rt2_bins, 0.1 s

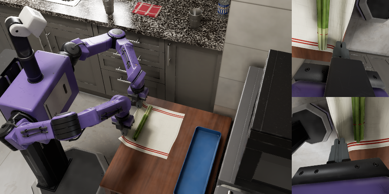R 406 48 38, 0 0 -100, 100 -7 0, 2. L 419 227 38, 0 0 -100, -100 7 -1, 2. Camera 859 -804 1389, -24 61 -76, 95 31 -5

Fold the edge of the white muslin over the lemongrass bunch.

0 136 128 130 128 128 128 255 136 128 130 128 128 128 255
